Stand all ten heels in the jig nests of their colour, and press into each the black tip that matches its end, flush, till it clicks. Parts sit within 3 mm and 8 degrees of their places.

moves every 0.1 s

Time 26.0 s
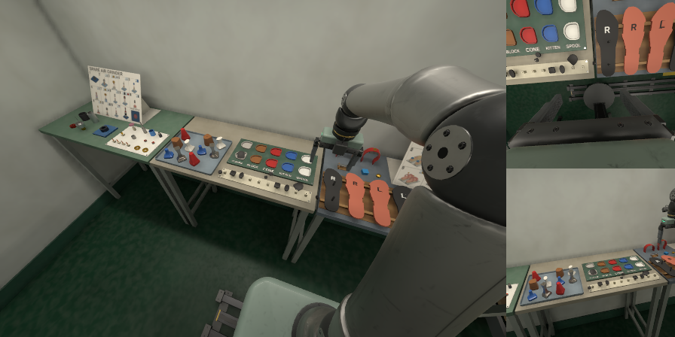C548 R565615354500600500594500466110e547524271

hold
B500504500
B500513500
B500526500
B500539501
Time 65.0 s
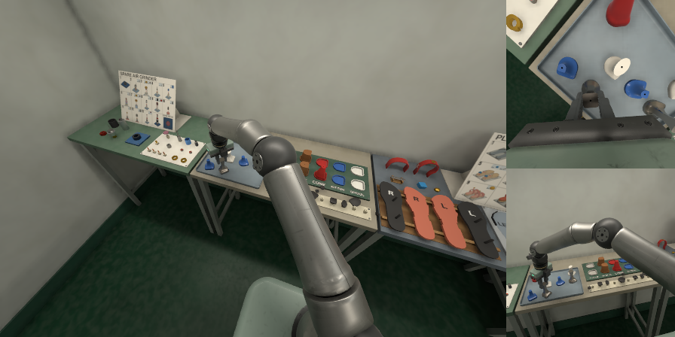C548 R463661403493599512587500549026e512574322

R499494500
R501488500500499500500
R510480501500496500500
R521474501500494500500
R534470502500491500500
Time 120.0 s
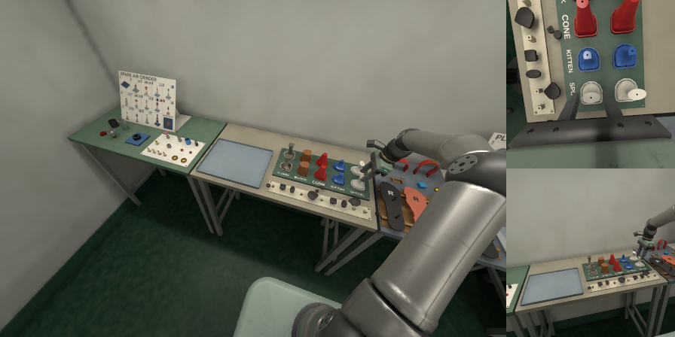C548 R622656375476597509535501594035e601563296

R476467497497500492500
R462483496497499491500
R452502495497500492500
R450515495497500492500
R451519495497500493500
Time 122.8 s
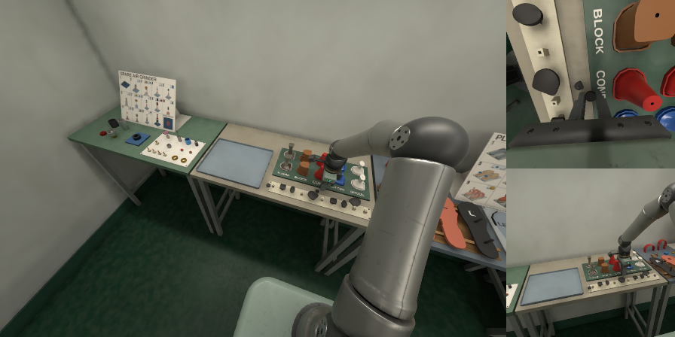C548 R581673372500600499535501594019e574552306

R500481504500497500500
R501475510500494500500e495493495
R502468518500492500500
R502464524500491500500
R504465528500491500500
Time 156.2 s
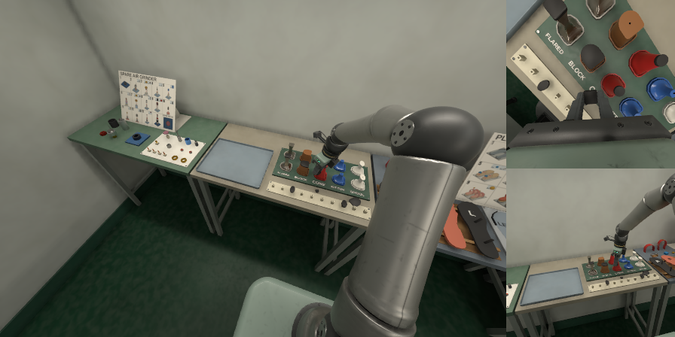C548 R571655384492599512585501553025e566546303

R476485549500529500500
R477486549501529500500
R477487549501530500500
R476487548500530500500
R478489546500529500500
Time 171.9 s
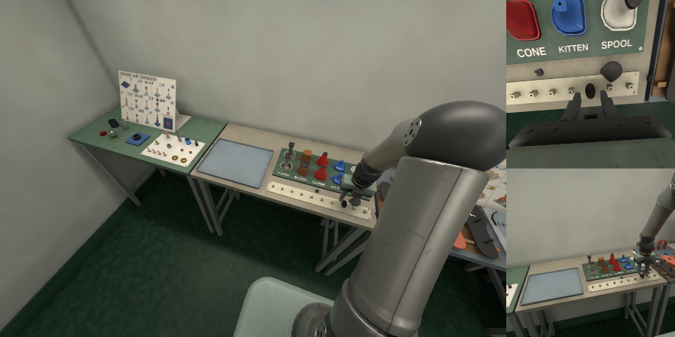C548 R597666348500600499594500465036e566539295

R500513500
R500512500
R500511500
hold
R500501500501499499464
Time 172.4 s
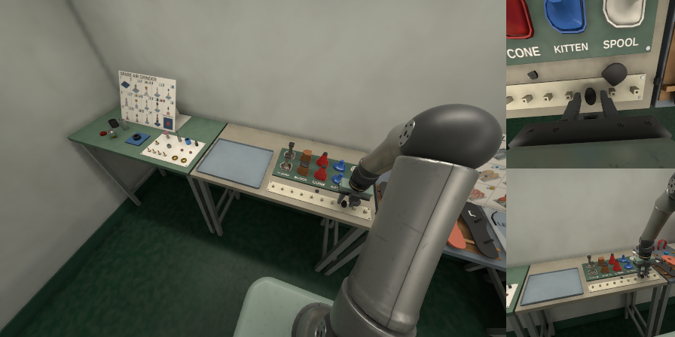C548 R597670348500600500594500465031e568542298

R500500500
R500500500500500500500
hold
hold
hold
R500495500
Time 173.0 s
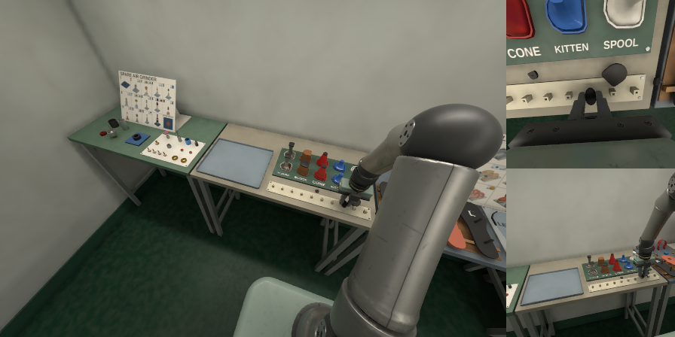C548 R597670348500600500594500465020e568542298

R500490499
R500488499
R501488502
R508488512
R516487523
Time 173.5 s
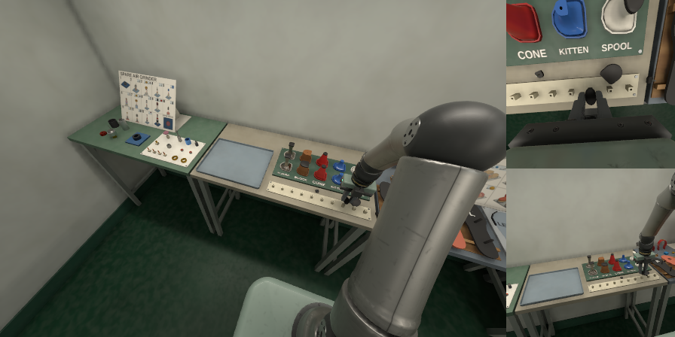C548 R599664350500600500594500465020e567540296

R523484534
R528480541
R531479543
R531479544
R530479545
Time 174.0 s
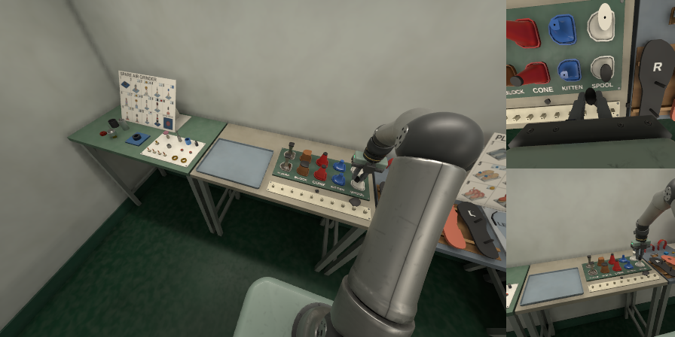C548 R614653371500600500594500465020e573550304

R530480545
R530482544
R529485542
R523492533
R515498522
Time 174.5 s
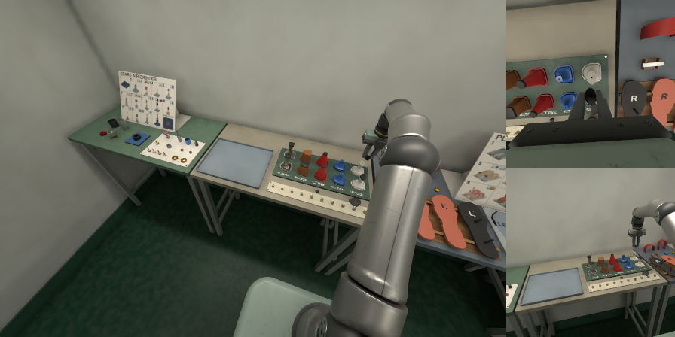C548 R629645393500600500594500465020e583572317

R507500512
hold
hold
R500500500500501500500
hold
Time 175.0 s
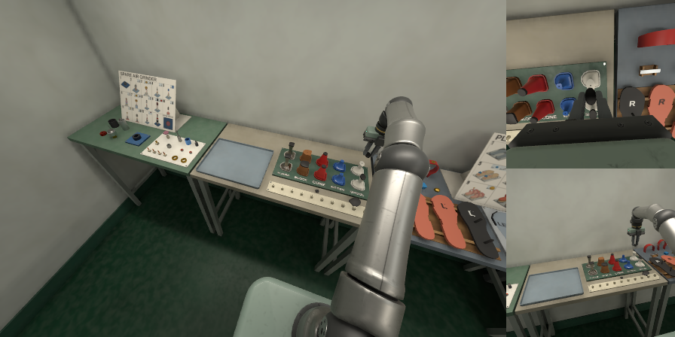C548 R631645396500600500594500465020e585578319

hold
R500509500
R500519500
R500523500
R500520499
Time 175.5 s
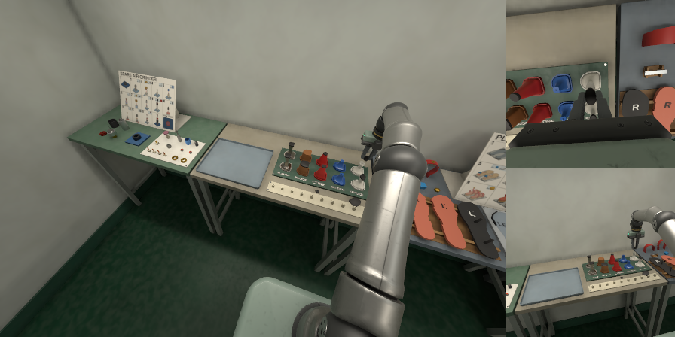C548 R631652396500600500594500465020e585580319

R500514500
R500510500
R500507500
R500507500
hold
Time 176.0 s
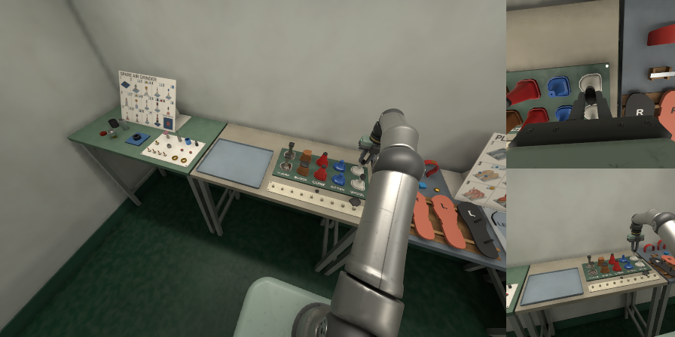C548 R632657396500600500594500465020e586581320

hold
R500507500
R500510500
R500512500
R500513500
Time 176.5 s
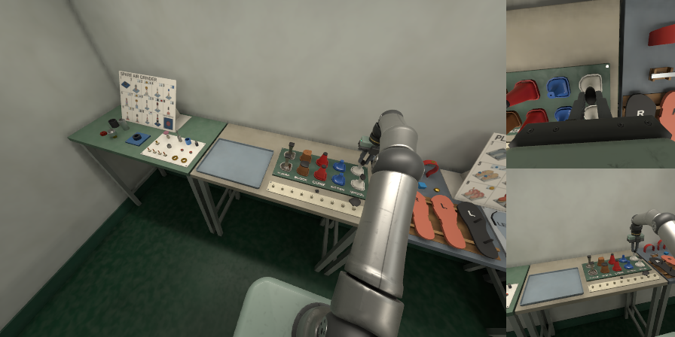C548 R632658397501600501594500465020e586582320

R500516500
R500518500
hold
R500512499
R500507499
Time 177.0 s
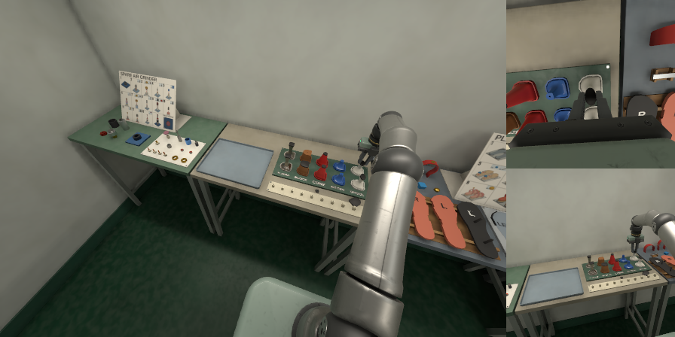C548 R632659396501600501594500465020e586582320

R500502499
R500501499
hold
hold
R500501500500500500512
hold
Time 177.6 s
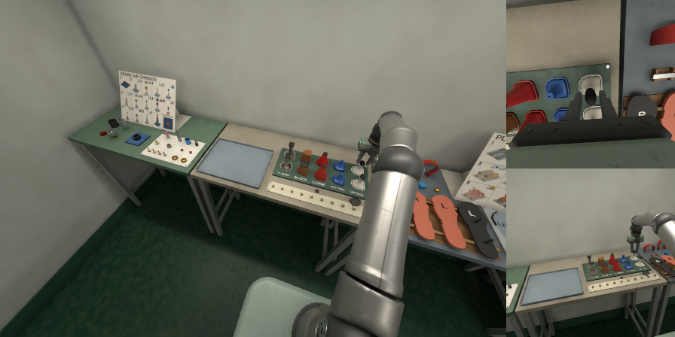C548 R632659396500600501594500465032e586582320

hold
hold
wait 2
R498490495500503499500
R495482489501507498522
R489482478502512497500
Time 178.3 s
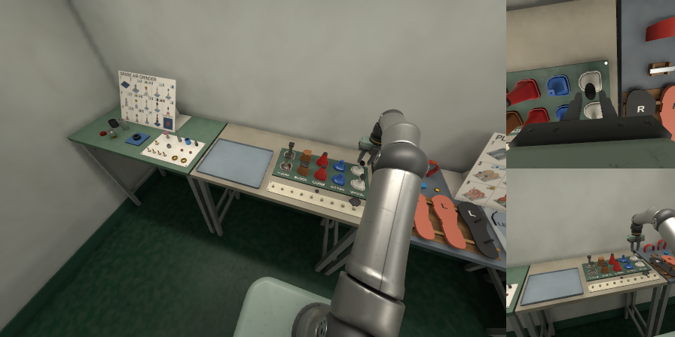C548 R630655394502600501592499460032e583575318

R484489467503518496500e472446480
R480497459504522495500
R478505454505524495500
R479512452505524496500
R479516452504523496500
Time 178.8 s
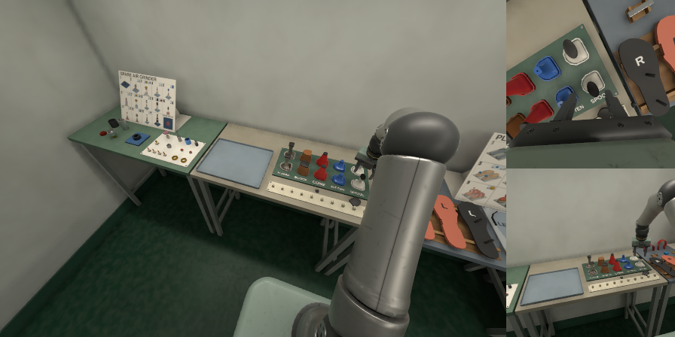C548 R620655372512599507568497427054e567549306

R480519455504522496500
R481520458504521496500
R485517466504518496500
R490514477503513497500
R495509488501507499500
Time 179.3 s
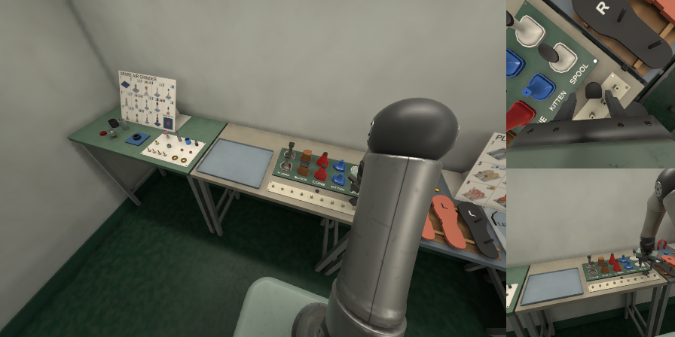C548 R611664352523597509538500407054e555541301

hold
R499501499
hold
hold
hold
R503507502
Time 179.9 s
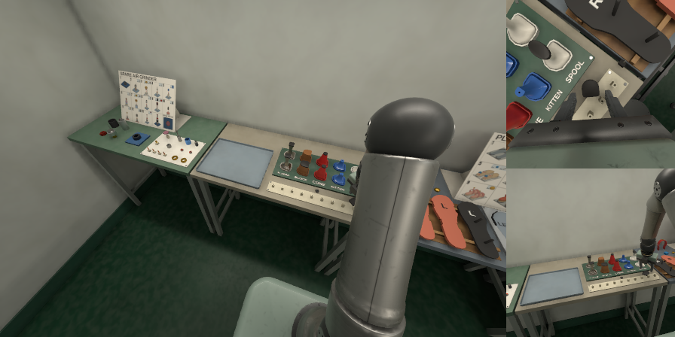C548 R610665351523597508536500407054e555541301

R505514502
R505515502
R503512501
R502511501
R502510501
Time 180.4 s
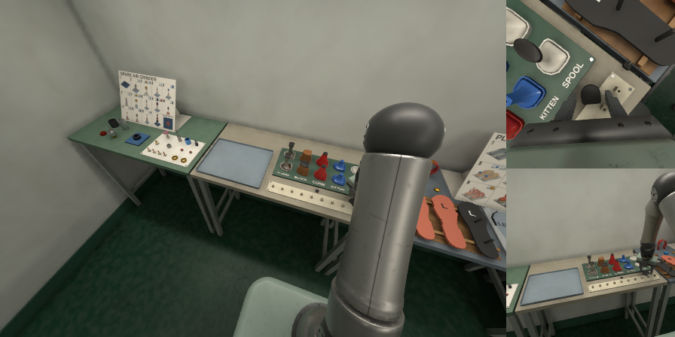C548 R612672352523597508536500407054e558546306

R502506500
R501502500500501500460
R500499500500501500460
R500499500500500500460
R500500500500499500490
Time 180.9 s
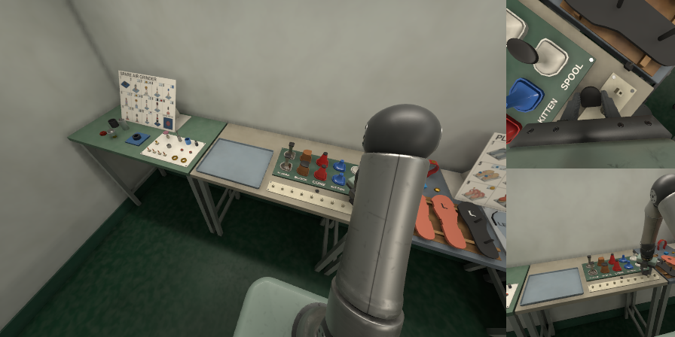C548 R613674352523597508535500406038e558547307

R500500500500500500490
R500500500500500500490
hold
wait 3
R500495500
R499489502499499500500
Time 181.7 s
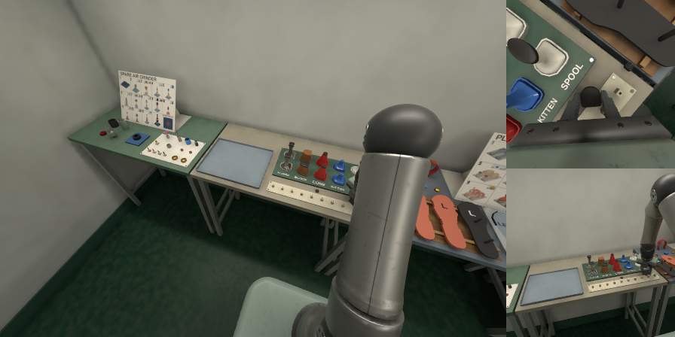C548 R613673352523597508536500407038e558546306

R494487509498492500500
R488487518497483500500
R484485526497475500500
R481483530496471501500
R480482531495470501500
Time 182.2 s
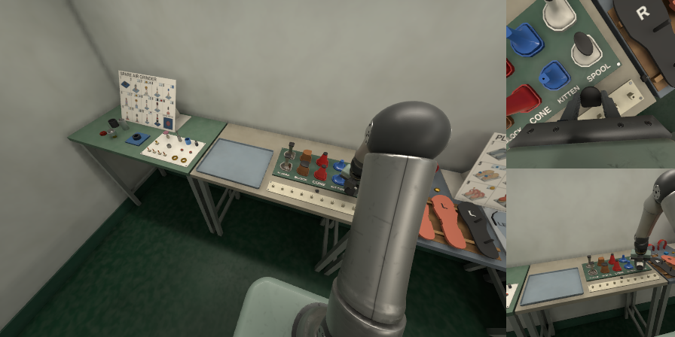C548 R606665363519598510566495425038e558544304

R479481532495469501500
R479481532496469501500
R480482531496469500500
R479482531496469500500
R479482531495470501500
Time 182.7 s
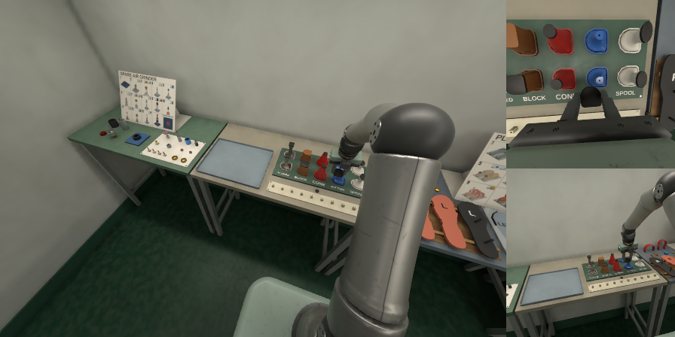C548 R595654380512599510597491476038e560545304

R480482531495470501500
R480482531496469500500
R480482531496469500500
R480484530496469500500
R480488530496469501500
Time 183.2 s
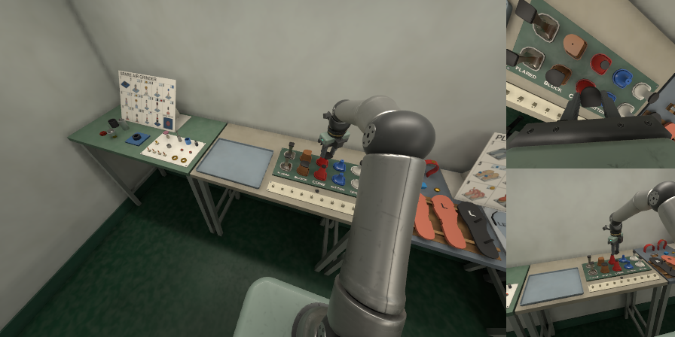C548 R584644397506600506593492535038e563553311

R481490529496470501500
R482494529496470501500
R482498528497469501500
R483504526498469501500
R485509523498471501500
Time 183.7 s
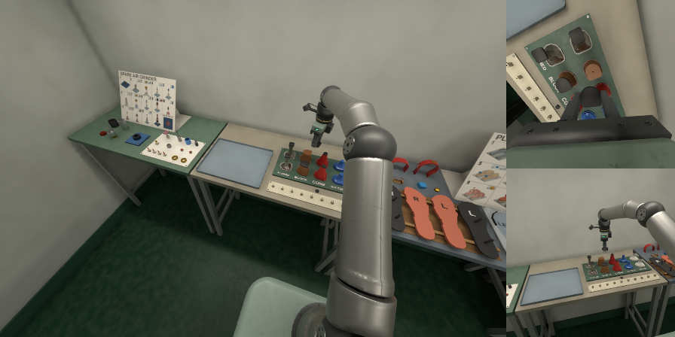C548 R574642413501600502558498581038e563570323

R488512517498477501500
R492512512499484501500
R497507506500492501500
hold
hold
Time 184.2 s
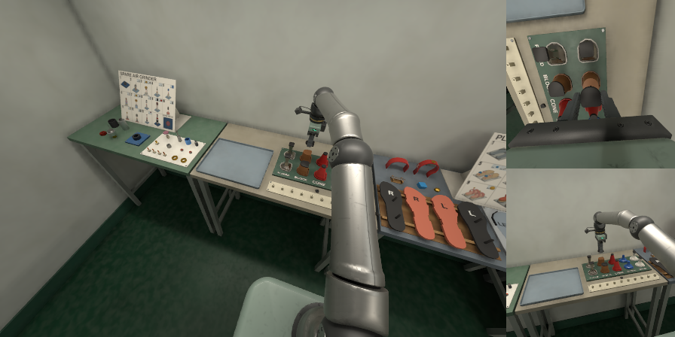C548 R570647419499600500535500594038e561582329

R500499500500500500500
R500500500
R500502500
R500510500
R501519500500500499500
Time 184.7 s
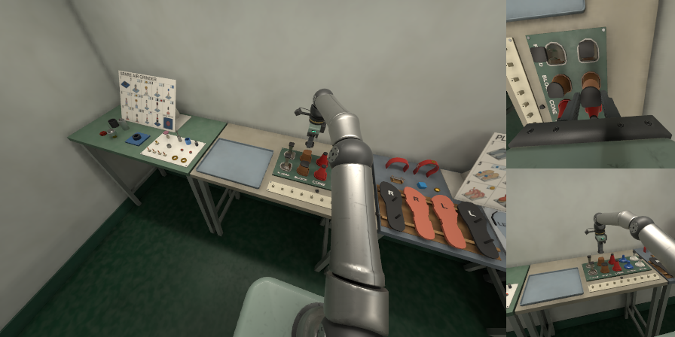C548 R570650419500600500535501594038e561582329

R501523500
R501522500501500500500
R501516500
R501510500
R500508500
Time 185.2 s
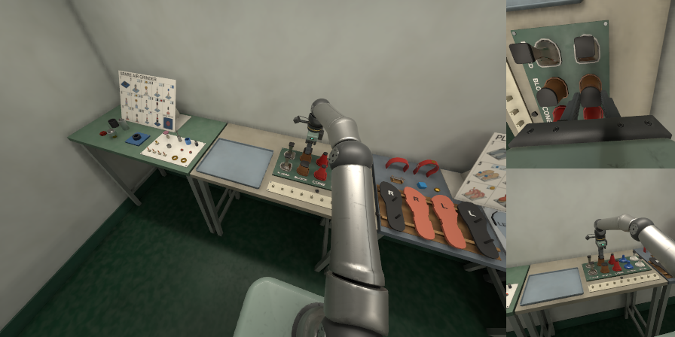C548 R571659419500600500535500594038e562584330

R500507500
hold
R500504500
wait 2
R500506500
R500509500
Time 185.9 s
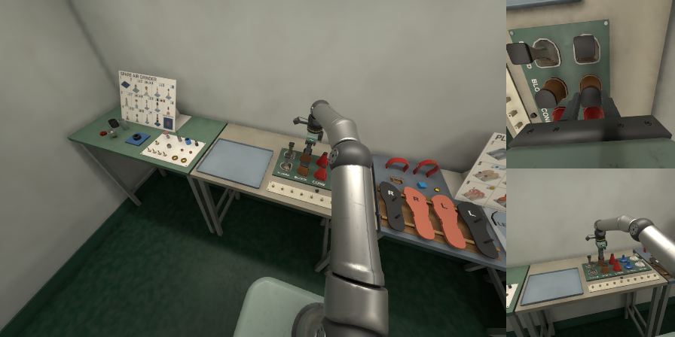C548 R571660419500600501535499594038e562585330

R500511500
R500513500
R500515500
R500517500
hold
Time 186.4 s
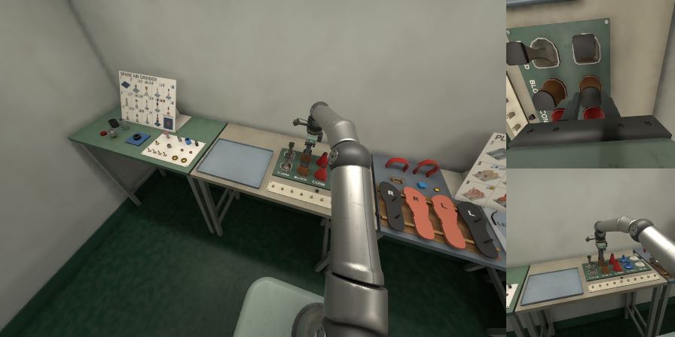C548 R571661419500600501535499594038e562585331

hold
R500507500
R500502500
R500501500
hold
hold
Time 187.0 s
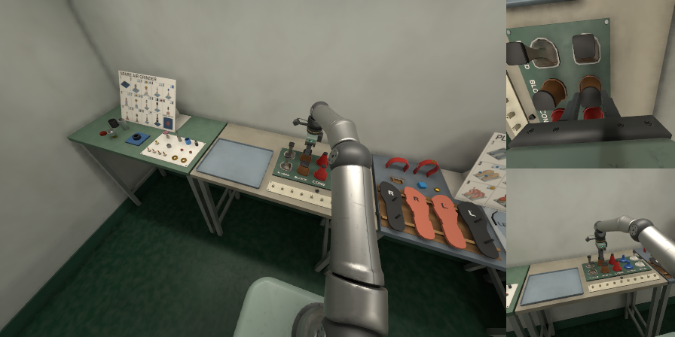C548 R571661419500600501535499594038e562585330

R500501500499500500512
hold
hold
hold
hold
hold
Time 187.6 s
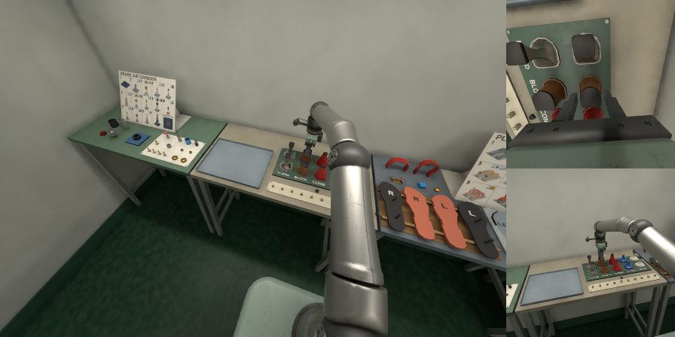C548 R571661419500600500535500594050e562586330

R500488495503504500500
R501477489507509501477
R502477479511515502500
R502488473512518503500
R502493466513520504500
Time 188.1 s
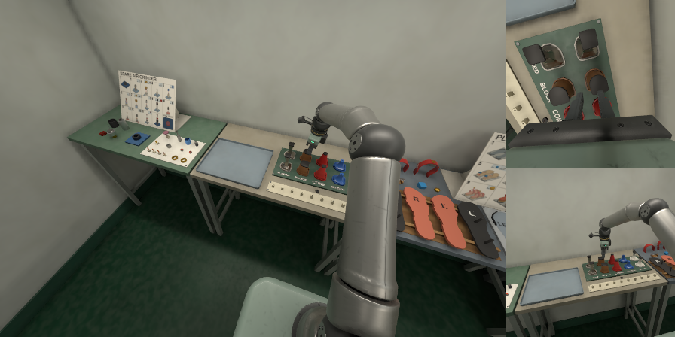C548 R571653411499599515554488583027e565562318

R503499459515523505500
R504504452517525507500
R504507449517525509500
R504508448518525511500
R503511450518524513500
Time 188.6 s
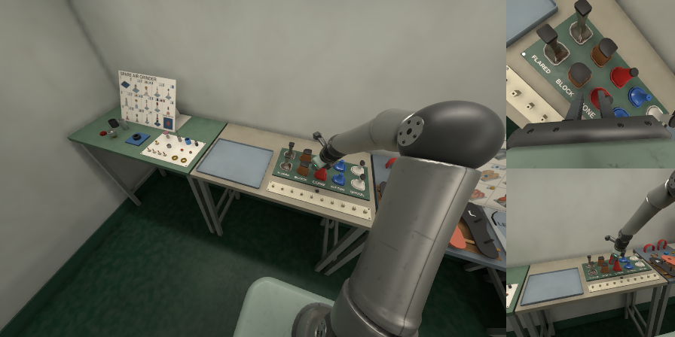C548 R573655385500589546587477543027e566539294

R504515452518523515500
R504520457517522516500
R503522463516520515500
R502521474514515512500
R501517484510510509500
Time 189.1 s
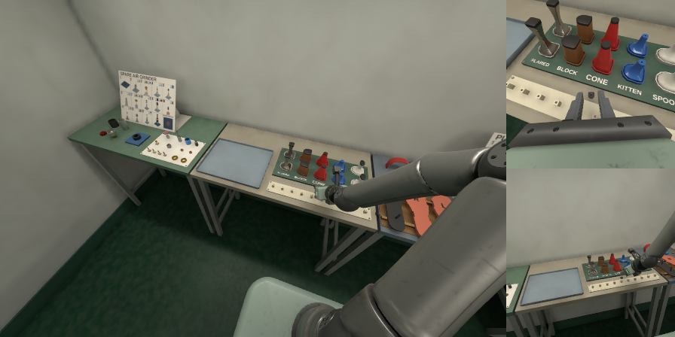C548 R575665363502570571600496501027e590543284

R501509493505505505500
hold
hold
hold
R489496502494502501500
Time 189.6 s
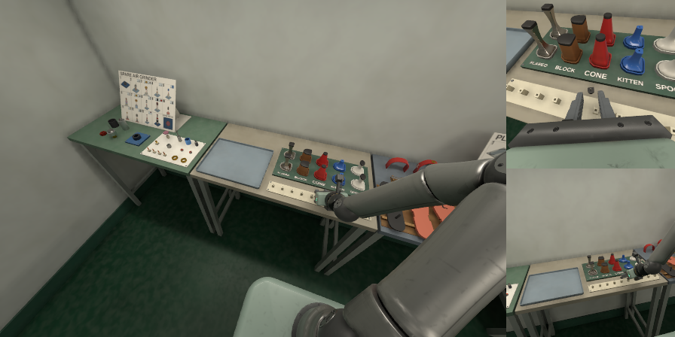C548 R574667362503568573600500496027e595547284

R477493503489504503503
R468493504487505503500
R467495504486506503500e450481510
R466496504486506503500
R473497503490504502500
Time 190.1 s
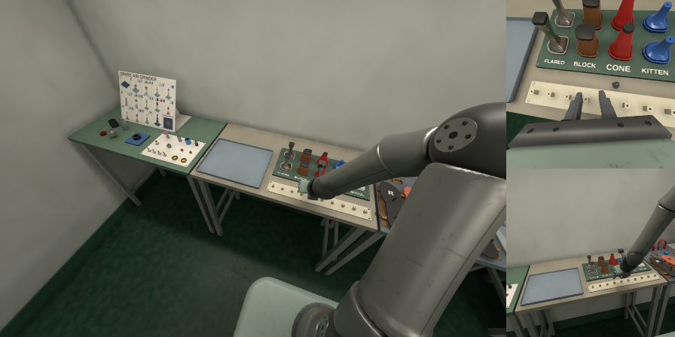C548 R557664364504584555599504486030e570536289

R482498502494503501500
R489500501495503501500
R489500501495502501500
R488500501495502501500
R489500501495502501500
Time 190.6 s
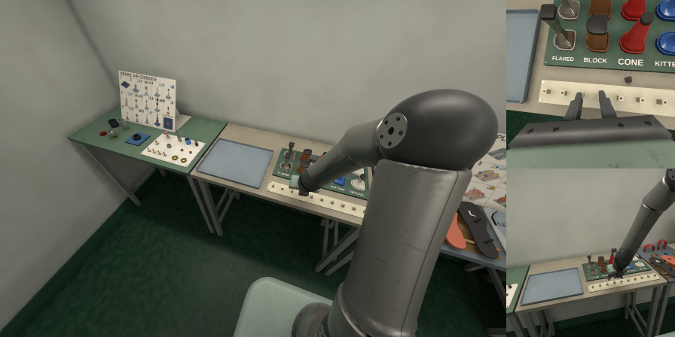C548 R550664365505589546598505481030e552534291

R489501501495502501500
R488499502496502501500
R487499502496502501500
R485499502495502501500
R480500502492503501500
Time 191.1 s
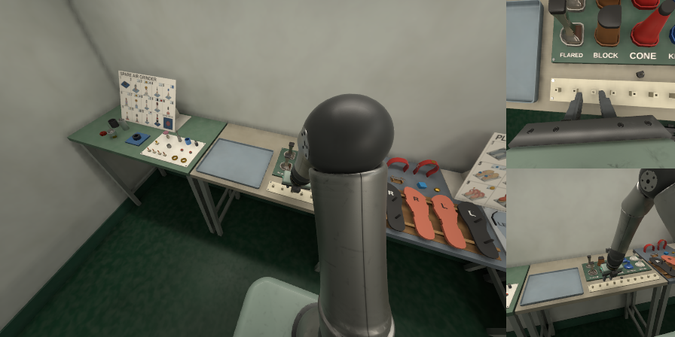C548 R542663366504593537597506476030e527535292

R475499503491505502500e453514500
R473499503490505502500e463514500
R472500503488505502500e466516502
R461501504485507502500e462523506
R455502505482508503500e464527509
